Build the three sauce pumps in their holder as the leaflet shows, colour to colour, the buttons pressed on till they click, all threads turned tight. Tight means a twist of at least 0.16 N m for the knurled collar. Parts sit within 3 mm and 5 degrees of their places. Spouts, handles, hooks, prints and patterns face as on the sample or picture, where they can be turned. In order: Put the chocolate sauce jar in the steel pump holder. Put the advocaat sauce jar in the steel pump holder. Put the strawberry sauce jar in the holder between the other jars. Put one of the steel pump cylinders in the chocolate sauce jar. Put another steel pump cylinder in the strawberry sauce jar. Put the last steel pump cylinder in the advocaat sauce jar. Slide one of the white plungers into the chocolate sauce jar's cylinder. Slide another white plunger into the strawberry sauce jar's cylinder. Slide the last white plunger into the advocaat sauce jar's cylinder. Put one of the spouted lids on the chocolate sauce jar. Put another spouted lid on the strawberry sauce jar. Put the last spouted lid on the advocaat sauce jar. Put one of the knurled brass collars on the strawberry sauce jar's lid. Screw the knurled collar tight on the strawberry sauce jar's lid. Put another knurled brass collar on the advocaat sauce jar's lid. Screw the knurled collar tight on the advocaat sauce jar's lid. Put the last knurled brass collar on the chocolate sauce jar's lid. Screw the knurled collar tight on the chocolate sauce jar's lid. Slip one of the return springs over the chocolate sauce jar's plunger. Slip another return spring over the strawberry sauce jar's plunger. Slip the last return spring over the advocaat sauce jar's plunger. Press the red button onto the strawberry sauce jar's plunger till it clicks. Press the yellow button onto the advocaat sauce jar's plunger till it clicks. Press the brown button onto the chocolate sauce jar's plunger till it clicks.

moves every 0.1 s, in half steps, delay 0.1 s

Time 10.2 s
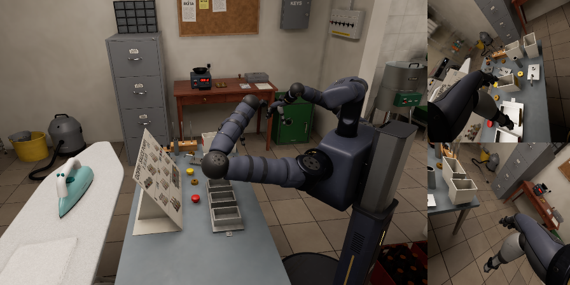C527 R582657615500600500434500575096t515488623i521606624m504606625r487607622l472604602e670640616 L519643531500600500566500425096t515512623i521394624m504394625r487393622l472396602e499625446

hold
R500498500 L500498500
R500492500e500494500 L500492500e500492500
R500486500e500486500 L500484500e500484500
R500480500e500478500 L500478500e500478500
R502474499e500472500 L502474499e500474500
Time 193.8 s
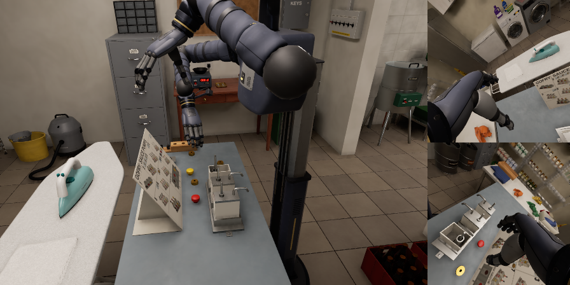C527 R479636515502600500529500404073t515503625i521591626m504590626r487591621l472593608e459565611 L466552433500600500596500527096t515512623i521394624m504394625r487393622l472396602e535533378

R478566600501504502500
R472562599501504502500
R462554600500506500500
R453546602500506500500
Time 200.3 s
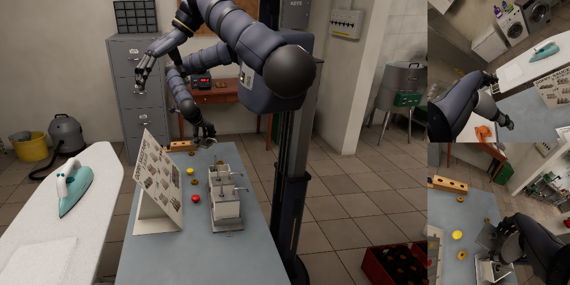C527 R484648534500600500544500590052t516513624i521580626m504580625r488580621l473575609e451578583 L466551433500600500596500527096t515512623i521394624m504394625r487393622l472396602e535533378

R567478436500436500500e492484350
R570484434500438500500e513504353
R561498445499450498500e525516385
R538516467499470498500
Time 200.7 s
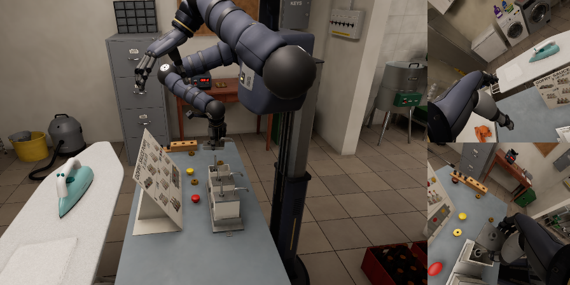C527 R498644520500600500498500600052t515513624i521580626m504580625r488580621l473575609e448575551 L466552432500600500596500527096t515512623i521394624m504394625r487393622l472396602e534533378

R516520487499486498500
R504510499
R500502503
R498500501500500500500
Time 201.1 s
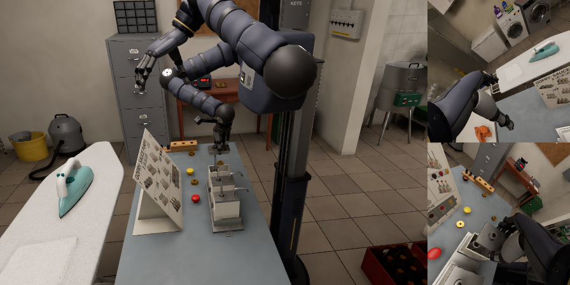C527 R502647517500600499488501599052t515513624i521580626m504580625r488580621l473575609e452578542 L466551433500600500596500527096t515512623i521394624m504394625r487393622l472396602e535533378

hold
R502502499501498502500
R503508500503496500500
R504512502503494500500
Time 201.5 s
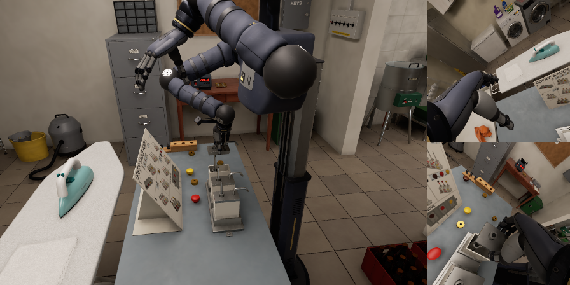C527 R502648517500600500487500599052t515513624i521580626m504580625r488580621l473575609e452578541 L467551433500600500596500527096t515512623i521394624m504394625r487393622l472396602e535533378

R501514502503496500500
R500512500501498502500
R500510500
R503510500
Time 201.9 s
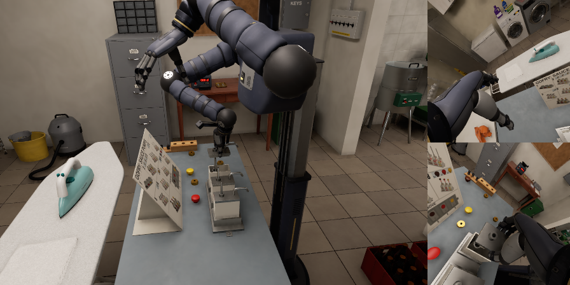C527 R502651518499600502485498599052t515513624i521580626m504580625r488580621l473575609e453580540 L466551433500600500596500527096t515512623i521394624m504394625r487393622l472396602e535533378

R501510502
R500512500
R500516500
R500524500
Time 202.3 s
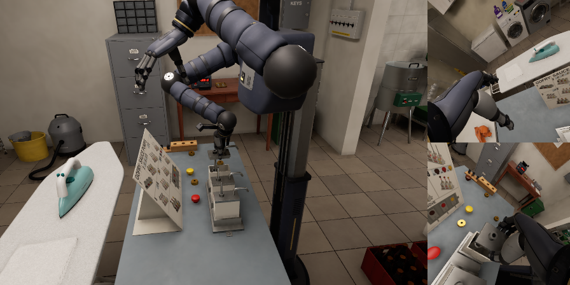C527 R502654518499600502485498599052t515513624i521580626m504580625r488580621l473575609e454581540 L466551433500600500596500527096t515512623i521394624m504394625r487393622l472396602e535533378

R500530500
R500536500t501529494i499483497m500490498
R503542500
R500538500
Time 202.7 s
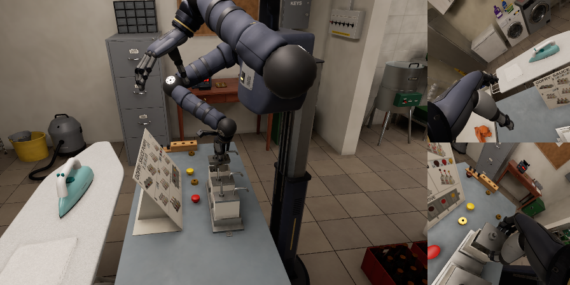C527 R502661518499600502485498599052t515513624i521580626m504580625r488580621l473575609e455585539 L466551433500600500596500527096t515512623i521394624m504394625r487393622l472396602e535533378

R500528500
R500518500
R500510500
R500506500
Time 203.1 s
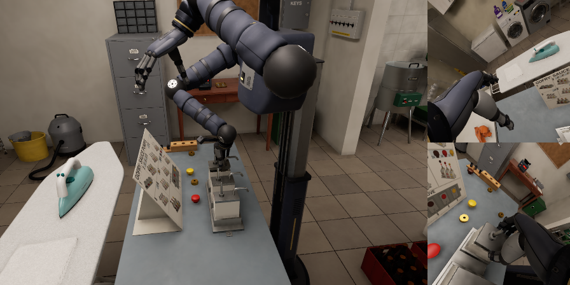C527 R502667517499600502485498599052t515513624i521580626m504580625r488580621l473575609e457588539 L466551433500600500596500527096t515512623i521394624m504394625r487393622l472396602e535533378

hold
hold
R501500502
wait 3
R500498500496498495500
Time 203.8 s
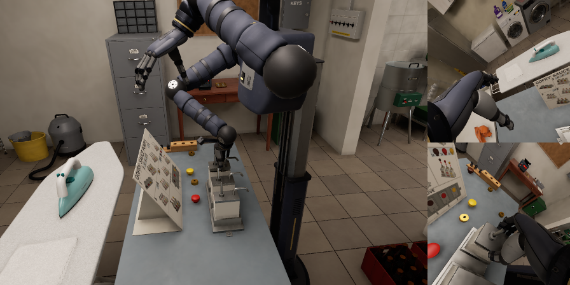C527 R502668518499600502485498599052t515513624i521580626m504580625r488580621l473575609e457589539 L466551433500600500596500527096t515512623i521394624m504394625r487393622l472396602e535533378

R501498502491498492500
R501500502491500492500
R500502503493500495500
R498504501
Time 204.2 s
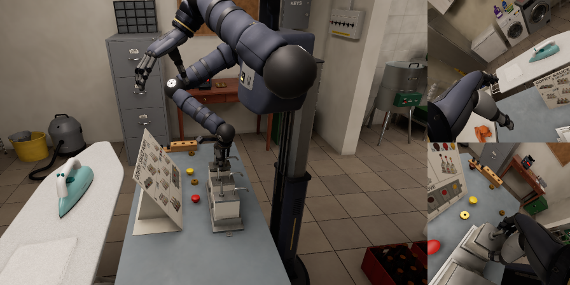C527 R502668517504600497484504599052t516513624i521580626m504580625r488580621l473575609e456588542 L466551433500600500596500527096t515512623i521394624m504394625r487393622l472396602e535533378

R500504500
R498502501
R495500504
R497502503504500502500
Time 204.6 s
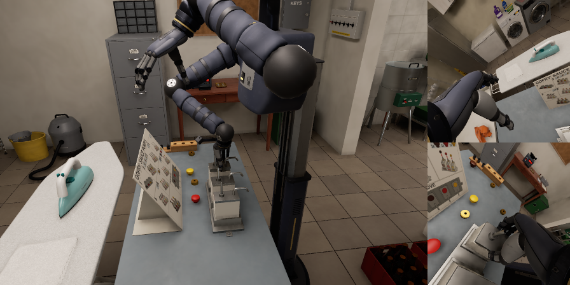C527 R502669518504600496484505599052t516513624i521580626m504580625r488580621l473575609e455588543 L466551433500600500596500527096t515512623i521394624m504394625r487393622l472396602e535533378

R500504500507500505500
R502506499508500507500
R503506497507500505500
R503506497
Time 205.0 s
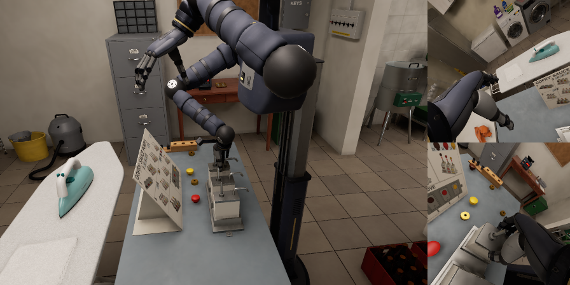C527 R502670518501600499484501599052t516513624i520580626m504580625r488580621l473575609e457589541 L466551433500600500596500527096t515512623i521394624m504394625r487393622l472396602e535533378

R502506499
hold
hold
hold
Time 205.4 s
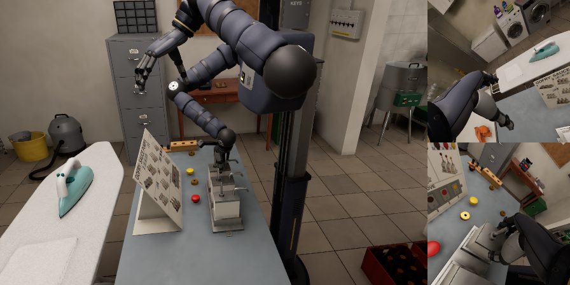C527 R502671518501600501484499599052t516513624i520580626m504580625r488580621l473575609e458590540 L466551433500600500596500527096t515512623i521394624m504394625r487393622l472396602e535533378

hold
R500500500t500515498i500492499m500495499r500498500
Rt500499500i500499500m500499500r500499500
Rt500499500i500501500m500502500r500502500l500502500
Rt500498500i500503500m500503500r500503500l500503500
Rt500498500i500504500m500504500r500505500l500505500
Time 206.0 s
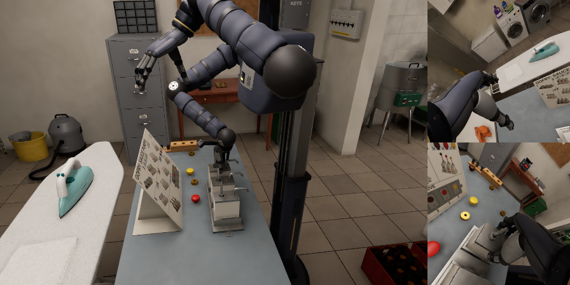C527 R502671518501600501484499599056t516510624i521581626m504581626r488580621l473575609e458590540 L466551433500600500596500527096t515512623i521394624m504394625r487393622l472396602e535533378

Rt500493500i500508500m500507500r500508500l500511500
Ri500506500r500506500l501510500
R501500502t500497500i500503500r500503500
hold
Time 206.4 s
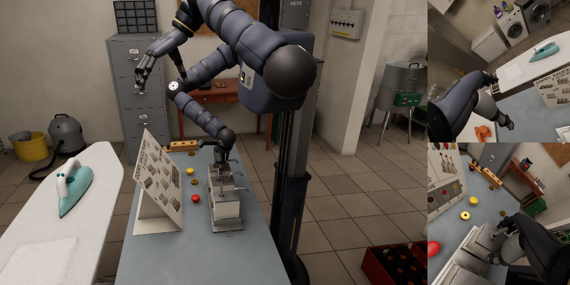C527 R502671517501600501484499599069t516505624i521588626m504588626r488588621l472587609e458590540 L466551433500600500596500527096t515512623i521394624m504394625r487393622l472396602e535533378

Rl500501500
Rt499501500
Rl499502500
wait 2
R500490500
R500474500
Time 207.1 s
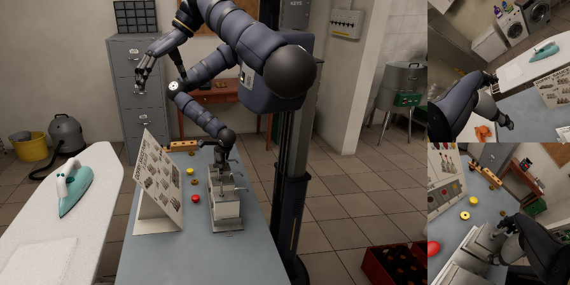C527 R502671518501600501484499599069t515505624i521588626m504589626r488589621l473589609e458590540 L466551433500600500596500527096t515512623i521394624m504394625r487393622l472396602e535533378

R500446500500506500500
R500420500500514500500
R500398500500520500500
R500388500500526500500
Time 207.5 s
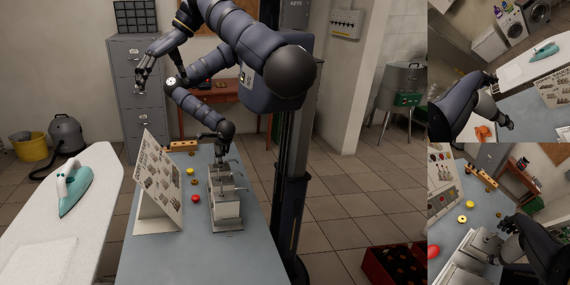C527 R502660517501600501489499599069t515505624i521588626m504589626r488589621l473589609e455585541 L466551433500600500596500527096t515512623i521394624m504394625r487393622l472396602e535533378

R500384500500530500500
R498384501501532502500e472420510
R501384502501532502500e474408506
R503382500500532500500e480420516
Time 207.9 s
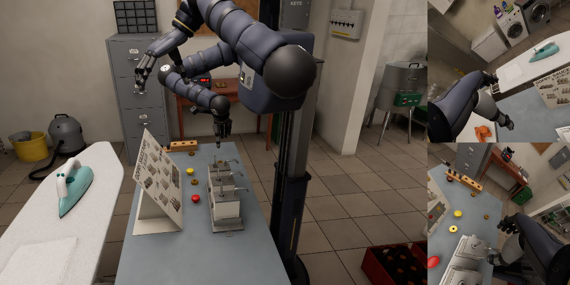C527 R502635518500600500510500600069t515505624i521588626m504589626r488589621l473589609e449572545 L466551433500600500596500527096t515512623i521394624m504394625r487393622l472396602e535533378

R500384500502530499500e485430523
R498390501502526499500e490406516
R501414502500518500500e496416511
R503442500500510500500e498450510
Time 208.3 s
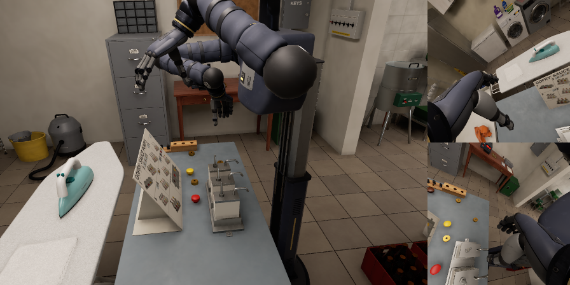C527 R502610518500600501531499595069t515505624i521588626m504589626r488589621l473589609e445553548 L466552433500600500596500527096t515512623i521394624m504394625r487393622l472396602e535533378

R502472499e498478507
R499492498e500492500
hold
R500500500
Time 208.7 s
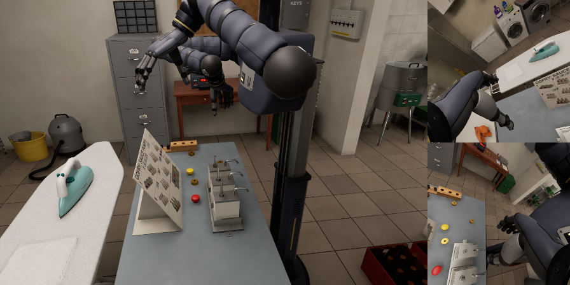C527 R502602518500600501535499594069t515505624i521588626m504589626r488589621l473589609e445546550 L467551433500600500596500527096t515512623i521394624m504394625r487393622l472396602e535533378

hold
B494500502
B483500506
B470500511
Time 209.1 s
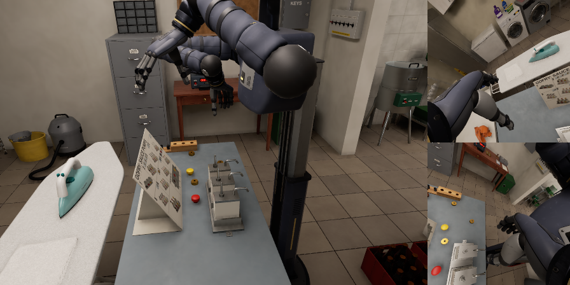C527 R502602518500600501535499594069t515505624i521588626m504589626r488589621l473589609e446546549 L467552433500600500596500527096t515512623i521394624m504394625r487393622l472396602e536533378

B459499515
B450499518
B443499519
B438499520
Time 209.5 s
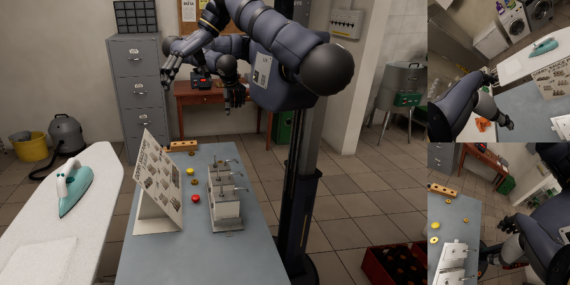C527 R518602520500600501531499595069t515505624i521588626m504589626r488589621l473589609e460546549 L486552433500600500595500531096t515512623i521394624m504394625r487393622l472396602e557533382

L498500501 B436499521
B436499521
B439499521
B444499520
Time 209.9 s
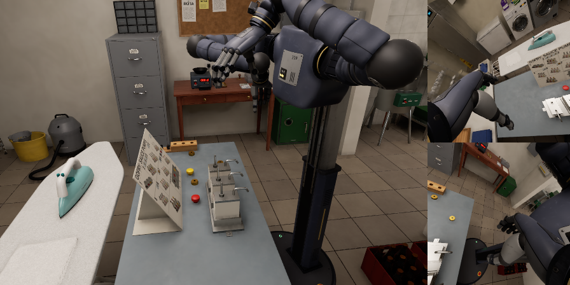C527 R545602526500600501525499597069t515505624i521588626m504589626r488589621l473589609e485546552 L518552438500600500593500537096t515512623i521394624m504394625r487393622l472396602e592533390

B451499517
B460499513
B472500509
B484500504
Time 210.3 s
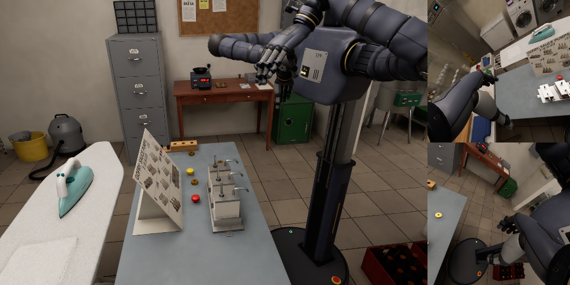C527 R566602532500600501520500598069t515505624i521588626m504589626r488589621l473589609e504546554 L545551442499600500591500542096t515512623i521394624m504394625r487393622l472396602e620533399

L486504498
hold
hold
hold
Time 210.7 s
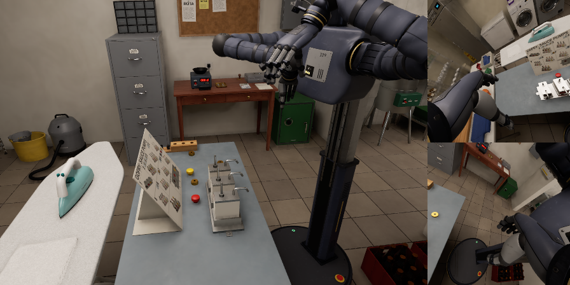C527 R569602533500600501519499598069t515505624i521588626m504589626r488589621l473589609e507546555 L548551443500600500591500542096t515512623i521394624m504394625r487393622l472396602e624533401

hold
hold
hold
hold
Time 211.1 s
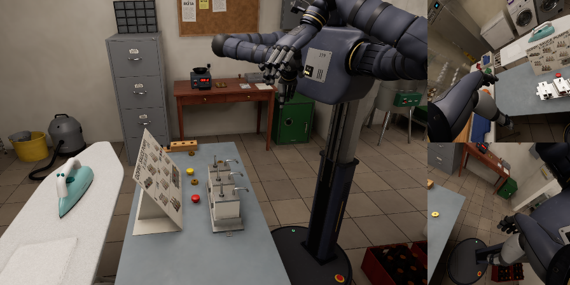C527 R569602533500600501519499598069t515505624i521588626m504589626r488589621l473589609e507546555 L548551443500600500591500542096t515512623i521394624m504394625r487393622l472396602e624533400

hold
hold
R501502502 L501502502
R503512500e500512500 L504512502e500512500
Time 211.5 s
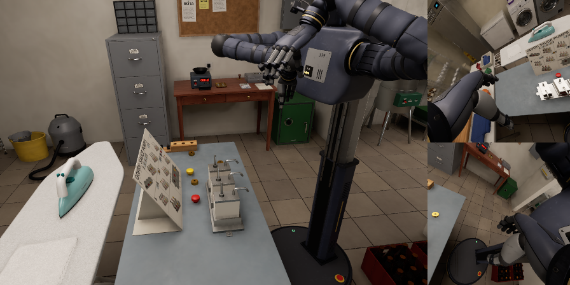C527 R568602533500600501519499598069t515505624i521588626m504589626r488589621l473589609e507546555 L547552443500600500591500542096t515512623i521394624m504394625r487393622l472396602e624533400

R501528502e500528500 L501528502e500528500
R500542500e500542500 L500542500e500540500
R497550500e500546500 L499548498e502544499
R499544498e500542500 L499544498e502540499
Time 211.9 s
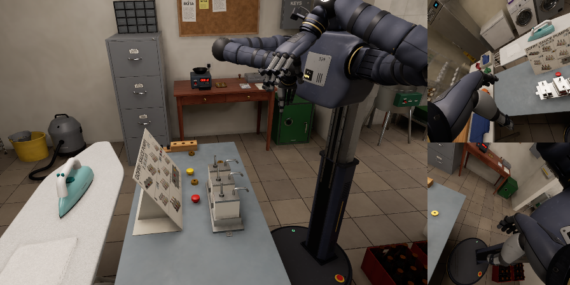C527 R569608533500600501519499598069t515505624i521588626m504589626r488589621l473589609e507552554 L548557443500600500591500542096t515512623i521394624m504394625r487393622l472396602e624538400

R500534500e500536500 L500536500e500536500
R501532502e500534500 L501532502e500534500
R501534502e500534500 L501532502e500534500
R501536502e500534500 L501534502e500536500
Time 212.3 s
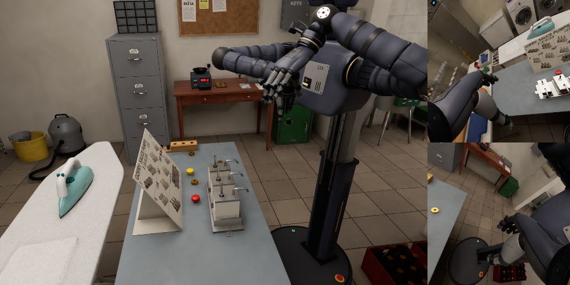C527 R569617533500600501519499598069t515505624i521588626m504589626r488589621l473589609e507561554 L548566443500600500591500542096t515512623i521394624m504394625r487393622l472396602e624547400

R500538500e500538500 L500538500e500538500
R500534500e500536500 L499534498e500536500
R500522500e500526500 L500522500e497530503
L501508502
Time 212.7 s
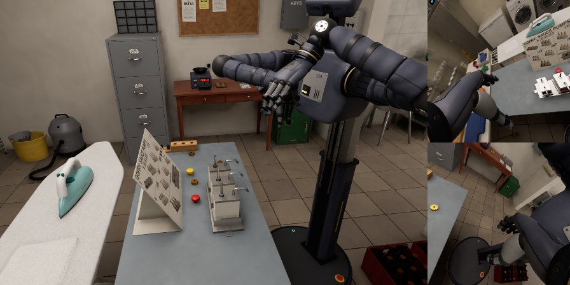C527 R569625533500600501519499598069t515505624i521588626m504589626r488589621l473589609e507569554 L548574443500600500591500542096t515512623i521394624m504394625r487393622l472396602e624555400

hold
hold
hold
hold
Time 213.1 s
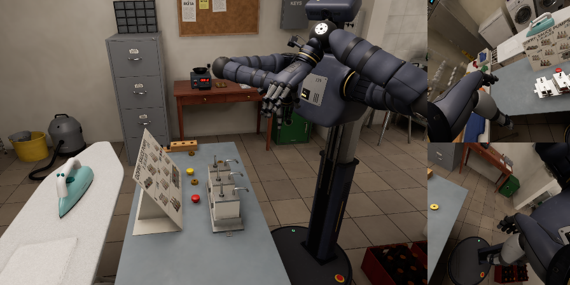C527 R569626533500600501519499598069t515505624i521588626m504589626r488589621l473589609e507570555 L548575443500600500591500542096t515512623i521394624m504394625r487393622l472396602e624556400

R500498500 L500498500
R500488500e500488500 L500488500e500488500
R500472500e500472500 L500472500e500470500
R500458500e500458500 L500458503e500456500
R501448502e500452500 L501448502e498452501
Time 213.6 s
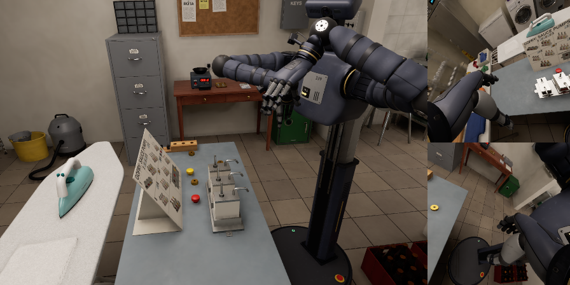C527 R569622533500600501519499598069t515505624i521588626m504589626r488589621l473589609e507567555 L548572443500600500591500542096t515512623i521394624m504394625r487393622l472396602e624553400

R501448502e500452500 L500446500e498454501
R500456500e500458500 L500456500e498458501
R500462500e500462500 L500462500e500462500
R500462500e500464500 L500464500e500462500
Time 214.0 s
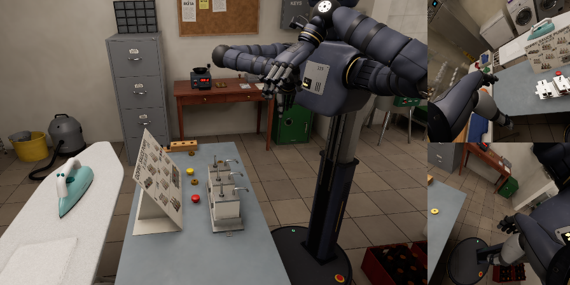C527 R569612533500600501519499598069t515505624i521588626m504589626r488589621l473589609e507557555 L548561443500600500591500542096t515512623i521394624m504394625r487393622l472396602e624543401

R500462500e500462500 L500462500e500462500
R500466500e500464500 L501464502e500464500
R500476500e500470500 L501476502e502468499
hold
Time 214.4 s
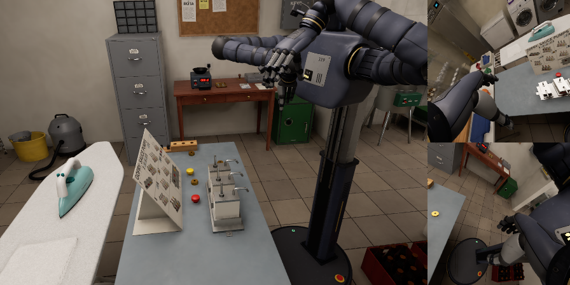C527 R569604533500600501519499598069t515505624i521588626m504589626r488589621l473589609e507548555 L548553443500600500591500542096t515512623i521394624m504394625r487393622l472396602e624535401

hold
R500500500 L499500498
hold
hold
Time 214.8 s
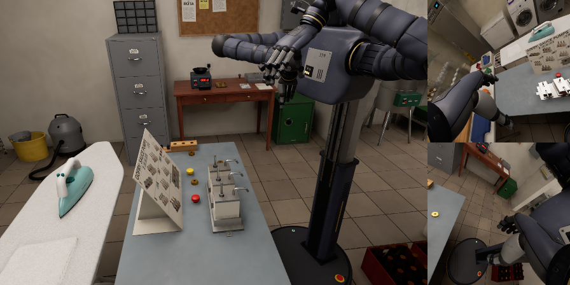C527 R569602533500600501519499598069t515505624i521588626m504589626r488589621l473589609e507547555 L548552443500600500591500542096t515512623i521394624m504394625r487393622l472396602e624533400

hold
Rt500498500i501504500m500501500r500497500
Rt500492500i502510500m501507500r500482494l501490502
Rt500486499i502511500m502513500r501458476l505463494
Rt500486499i502510500m502515500r502458457l507450471
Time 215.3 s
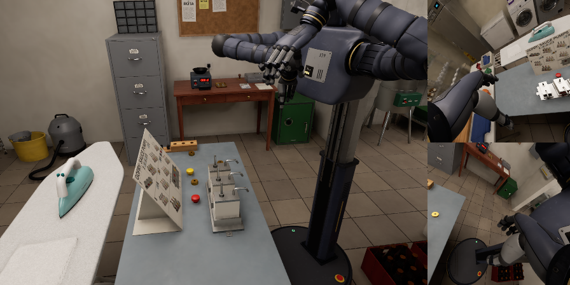C527 R569602533500600501519499598080t515500625i522596626m504593626r487576618l473581611e507547554 L548551443500600500591500542096t515512623i521394624m504394625r487393622l472396602e624533400

Rt500491499i501508499r504474457l504466452
Rm501505499r502494472l502490459
Rr500499490l500502482
Rl501500496
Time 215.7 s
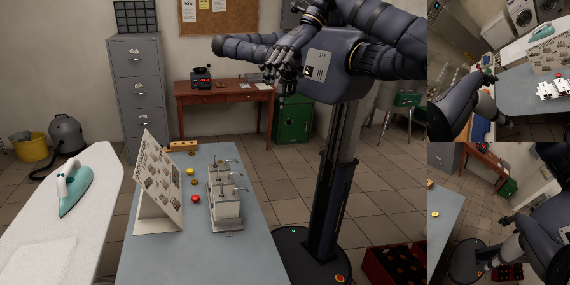C527 R569602533500600501519499598096t515488623i523605624m506606625r490541570l479538564e507547554 L548552443500600500591500542096t515512623i521394624m504394625r487393622l472396602e624533400

Rr500500498l501500498
Rr500500498
Rr500500498
R495506504500502500500t500511501i500489501m500491500r500500498l500501498 L503506497500502500500
R488518510500508500500t500516501i500485501m500487500r500500498 L507520492500506500500
R474536519500518500500t500514500i500487500m500487500 L513540482500512500500
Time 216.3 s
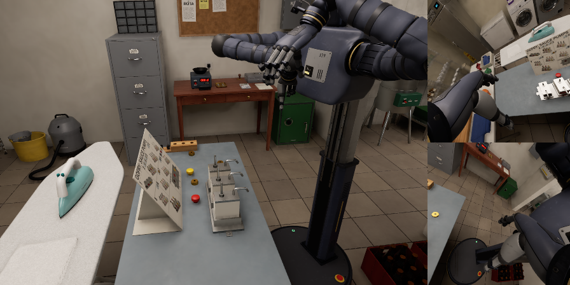C527 R568603533500600501520499598096t515491624i523602625m506604625r490540567l479539561e507547555 L548552443500600500591500542096t515512623i521394624m504394625r487393622l472396602e624534400

R456560528500532500500t500512500i500489500m500487500 L521568468500522500500
R444578535500544500500t500513500i500488500m500488500 L527588457500532500500
R439586542500552500500t500507500i500489500m500488500e487538621 L532596454500538500500
R437588543498556501500t500505500i500495500m500495500 L534598452500540500500
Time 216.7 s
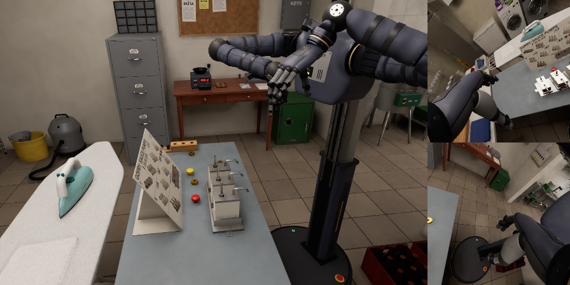C527 R559615538500600501541499591061t515509624i523584625m506586625r490540566l479539560e503555572 L552566436500600500596500527096t515512623i521394624m504394625r487393622l472396602e639543399

R439586542498558501500t500503500i500497500m500496500 L534598452500542500500
R439586542501560502500t501506500i500497500r500500499 L532598454500544500500
R439584539501560502500t500501500i500499500r500499500 L531598452498544501500
R438582537498560501500t501507500i500496500m500496500r500500499 L530600451498544501500
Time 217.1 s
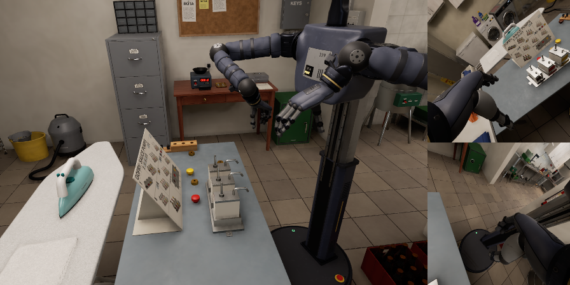C527 R546634548500600501576499565048t515516624i523578625m506579625r490541566l479539560e504562597 L559587426501600500600499495096t515512623i521394624m504394625r487393622l472396602e659550403

R439582536498560501500t500499500i500501500m500499500r500500501e527520576 L531600449500542500500
R440582538500560500500e527518563 L531598452500540500500
R440582538500560500500e527520553 L529594453498536501500
R439582539498560501500 L524580460498530501500
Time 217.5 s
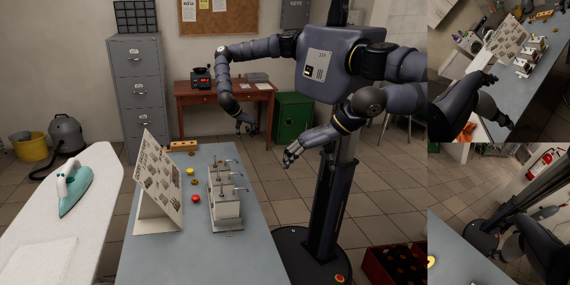C527 R533653556501600501597499524045t515517624i523577625m506577625r490540566l479539560e510568614 L566609415500600500594500465096t515512623i521394624m504394625r487393622l472396602e666551405

R437584540498560501500r500500499 L519556472500520500500
R436586541500560503500 L512532486500512500500
R437588543500558503500
R439588542498554501500 L502502499
